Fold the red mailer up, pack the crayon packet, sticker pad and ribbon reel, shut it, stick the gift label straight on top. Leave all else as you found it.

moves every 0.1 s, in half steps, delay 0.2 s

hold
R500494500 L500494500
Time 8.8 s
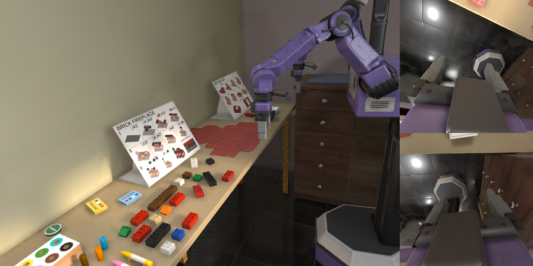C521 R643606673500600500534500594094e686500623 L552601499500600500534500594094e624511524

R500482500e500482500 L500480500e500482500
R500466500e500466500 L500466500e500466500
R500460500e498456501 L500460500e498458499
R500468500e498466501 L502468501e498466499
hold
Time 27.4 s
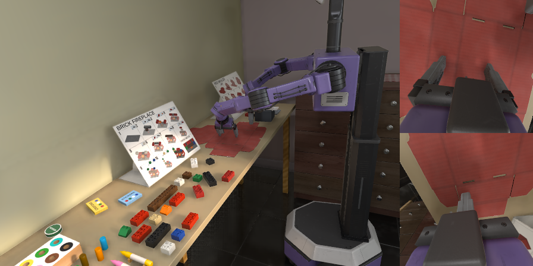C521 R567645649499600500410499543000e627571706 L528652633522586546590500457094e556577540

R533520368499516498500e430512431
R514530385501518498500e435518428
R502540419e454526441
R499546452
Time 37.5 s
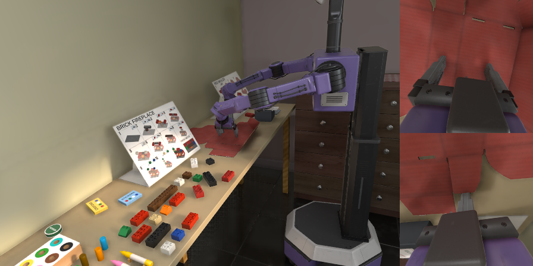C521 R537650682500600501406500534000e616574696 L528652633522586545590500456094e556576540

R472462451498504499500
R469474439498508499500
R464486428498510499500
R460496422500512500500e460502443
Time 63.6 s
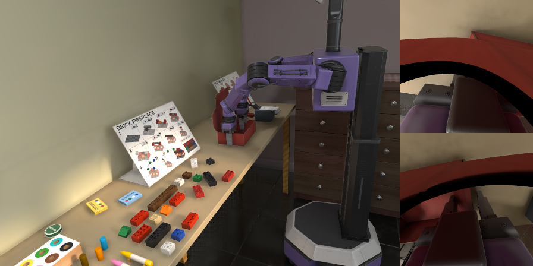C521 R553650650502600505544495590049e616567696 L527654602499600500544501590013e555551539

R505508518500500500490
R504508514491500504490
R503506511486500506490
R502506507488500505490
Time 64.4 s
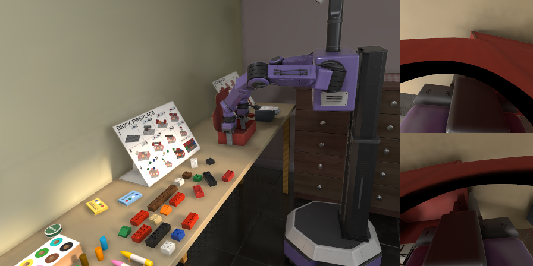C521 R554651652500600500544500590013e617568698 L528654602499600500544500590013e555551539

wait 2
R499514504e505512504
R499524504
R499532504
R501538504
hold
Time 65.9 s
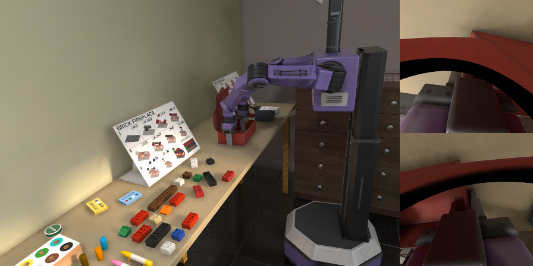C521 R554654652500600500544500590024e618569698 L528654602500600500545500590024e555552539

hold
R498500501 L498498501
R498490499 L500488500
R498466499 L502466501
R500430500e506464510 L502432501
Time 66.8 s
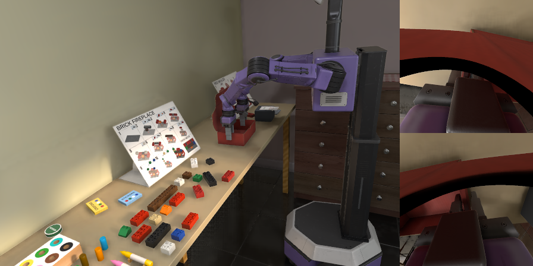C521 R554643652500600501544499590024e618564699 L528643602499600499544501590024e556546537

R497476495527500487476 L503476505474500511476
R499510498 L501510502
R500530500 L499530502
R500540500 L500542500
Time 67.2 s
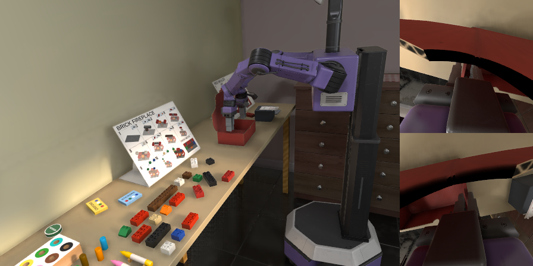C521 R553634652506599513544485589000e614557695 L528634603494599487544515589011e558538541

R500538500 L500538500
hold
R502528501 L501528498
hold
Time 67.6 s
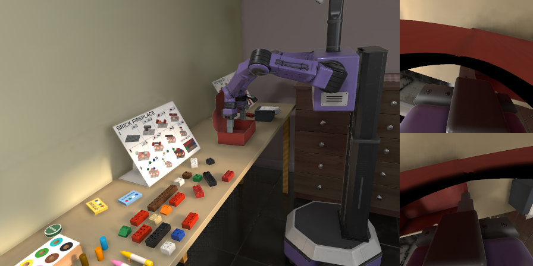C521 R553637651507598516544483588000e612557692 L528637603492599485543517588000e558540545

hold
R507476506e511488513 L501468488e504478478
R511428513499496498500e523462523 L505412476501504498500e513446454
R518390524496482499500e539448538 L508368458503524497500e520426414
R531372530494464500500e553446548 L519348439506548493500e525428382
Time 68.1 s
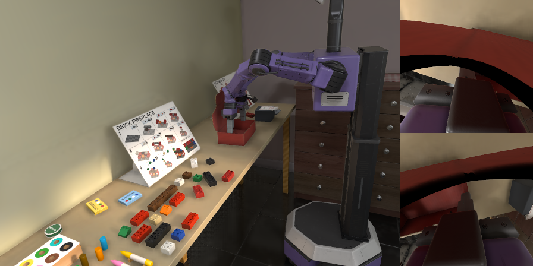C521 R554637652507598516544482588000e612557692 L529637603492598484544517588000e558540545

R546376542492442500500e571458564 L530350415507568490500e530446355
R555380555488424499500e588470571 L530354400510580488500e539462339
R560380567486414498500e602478574 L528358392510584486500e548480335
R565380572487410496500e607484570 L528362392508584486500e556494345
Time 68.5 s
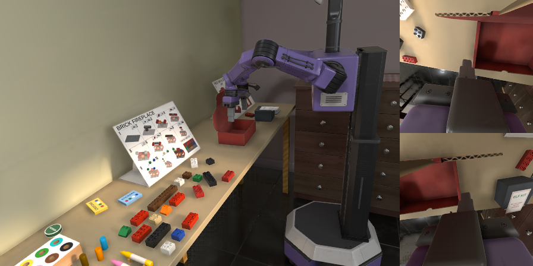C521 R558619656505599514529485594000e620550700 L530616595492599488561514578000e562529529

R569378573486410498500e606488559 L529372398508578488500e555506370
R567382571487414496500e599490547 L527386410507568490500e550510396
R561394565488422497500e586492535 L521410425505554491500e541512422
R550410558490432497500e572496526 L516432444504542493500
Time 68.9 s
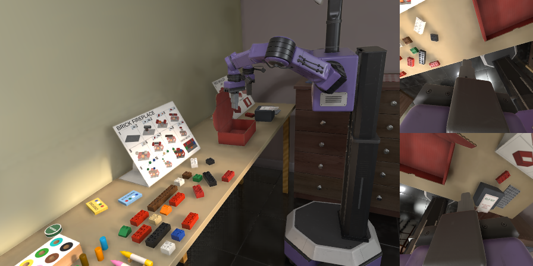C521 R567600667500600508482492598000e636547711 L534594578496600497590505544000e570526503

R541430547492444498500 L508458465502528494500
R531444536494458498500
R521464522496474499500 L502490492
hold
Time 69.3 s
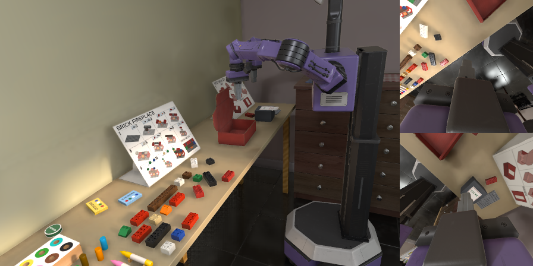C521 R576585676499600502446498584000e649546716 L537581568499600500598501520000e575528492

hold
hold
hold
R500500500
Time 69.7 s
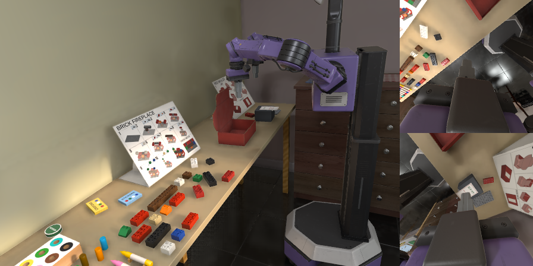C521 R579580679499600500436500577000e652545716 L537580567500600500599500517000e576528492

hold
hold
R502498501 L502498499
L504496499
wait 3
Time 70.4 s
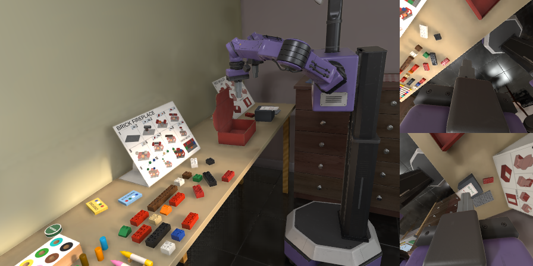C521 R579580679499600500436500577000e652545716 L538580566500600500599500517000e576528492

hold
B500500501
B500500507
B500500516
B500500526
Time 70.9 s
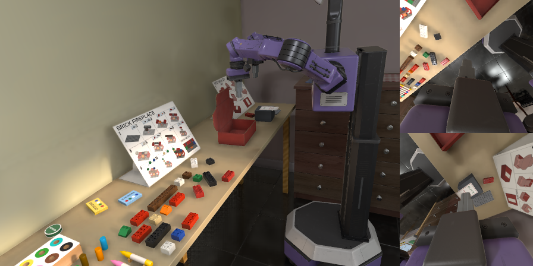C521 R579580679499600500436500577000e652545716 L538579566500600500599500517000e576528492

R499498496500498500500 L499502496 B500500535
B500500543
L501500496 B500500551
B500500558
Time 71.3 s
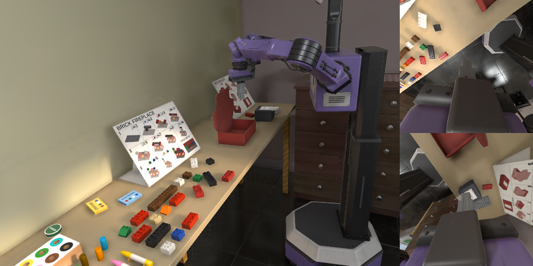C521 R571580672499600500430500571000e643545715 L540579556500600500597500525000e583528486

B500500564
R501500498 L501500498 B500500569
B500500574
L501500498 B500500578
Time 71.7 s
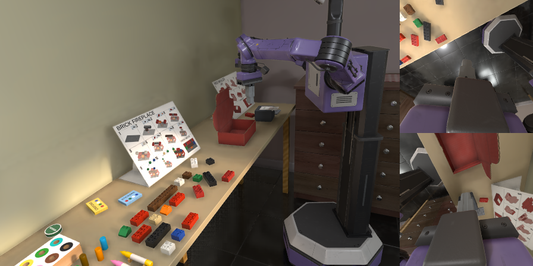C521 R557580654499600500418500557000e621545710 L547579534500600500591500542000e600528473

R501500498 L502500499500498500500 B500500580
B500500582
B500500583
B500500583
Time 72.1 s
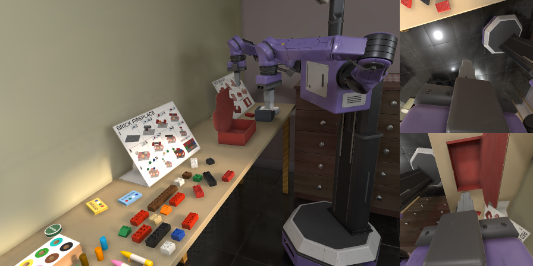C521 R544580627500600500407500537000e593545697 L562580508500600500578500562000e627528462

B500500582
R500500500 B500500580
B500500576
B500500572
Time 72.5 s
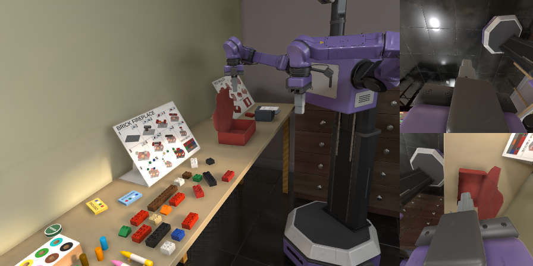C521 R537580596500600500401500513000e568545676 L584580485500600500560500580000e659528456

B500500567
B500500561
B500500554
R499500502 B500500546
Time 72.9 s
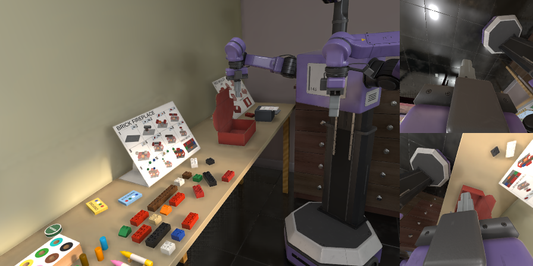C521 R537580569500600500400500492000e550545652 L606580470500600500542500591000e687528458

L498500501 B500500538
R499500504 B500500530
B500500521
B500500512
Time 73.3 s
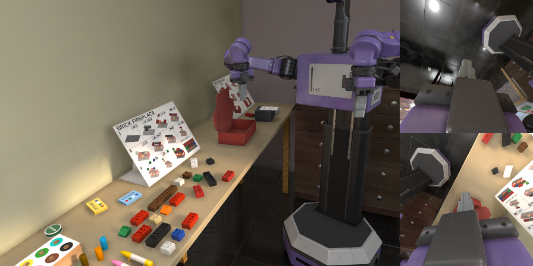C521 R541580552500600500402500479000e542545635 L622580464500600500530500595000e704528462

R499500504 L498498501500502500500 B501500504
B505500500
B511500499
B517500500
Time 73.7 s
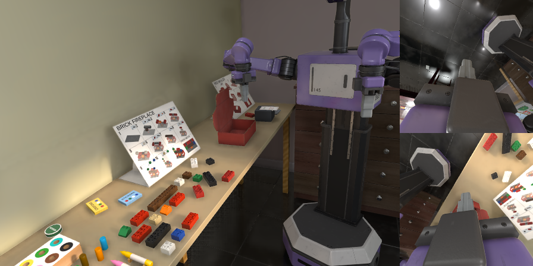C521 R541580549500600499403500475000e539545630 L625579462500600500527500596000e709528464

B524500500
B531500500
B537500500
B542500500
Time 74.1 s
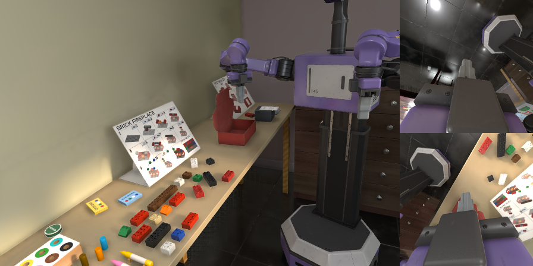C521 R536580543500600499403500476000e535545626 L619579457500600500528500596000e704528459

B547500500
R499500498 B552500500
B556500500
B560500500
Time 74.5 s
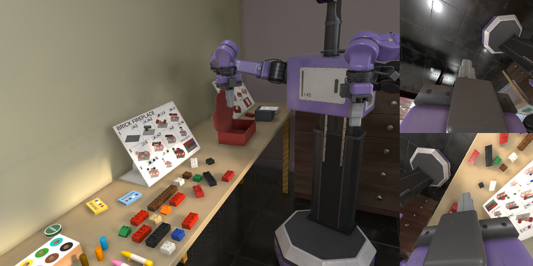C521 R522580530500600499403500476000e522545614 L606579444500600500528500596000e691528447

B564500500
B568500500
B570500500
B572500501
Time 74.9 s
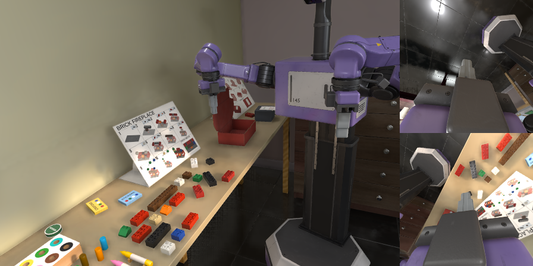C521 R503580512500600499403500476000e504545596 L587579425500600500528500596000e673528429

B573500501
B574500500
B574500500
B574500500
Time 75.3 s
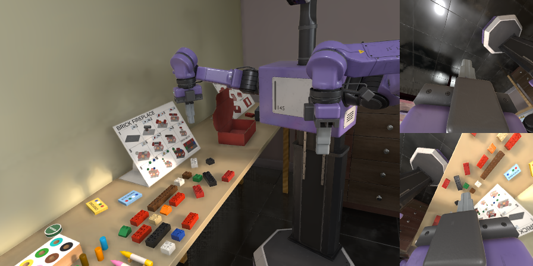C521 R480580490500600499403500475000e481545574 L564579403500600500527500596000e651528408

B573500500
B571500500
B569500500
B567500500
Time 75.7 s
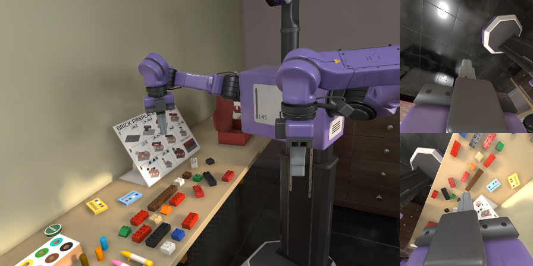C521 R458580468500600499403500475000e459545552 L541579381500600500528500596000e628528386

B564500500
B560500501
B555500501
B550500500
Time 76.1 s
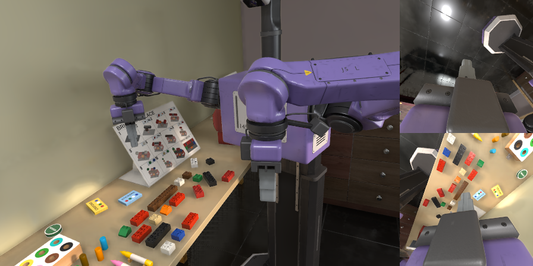C521 R437580448500600499403500475000e438545532 L521579362500600500527500596000e607528366

B545500500
B540500500
B535500500
B529500500
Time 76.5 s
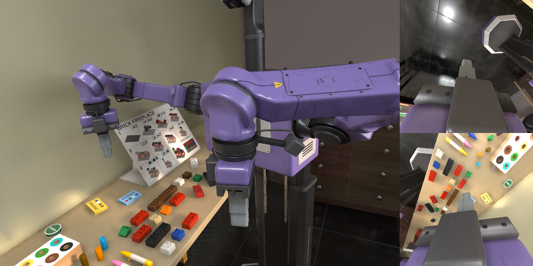C521 R422580433500600499403500475000e422545516 L506579347500600500527500596000e592528351

B522500500
B516500500
B510500500
B504500499
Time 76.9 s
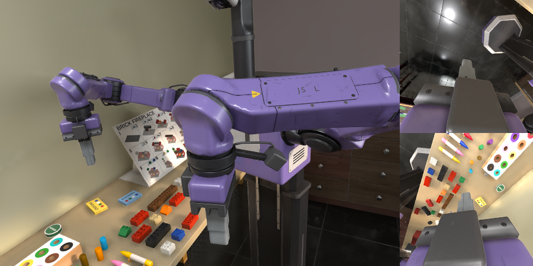C521 R414580425500600500403500475000e413545507 L497580339500600500527500596000e582528342

B500500492
B499500481
B499500469
R497500503500502500500 L495500503 B500500458
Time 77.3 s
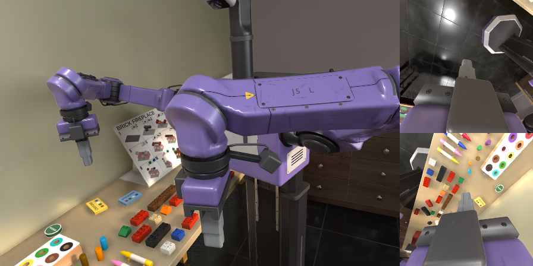C521 R413580425500600500403500477000e411545507 L495579338500600500529500596000e580528340

R497502503 B500500449
B500500440
B500500433
R501498504 B500500427
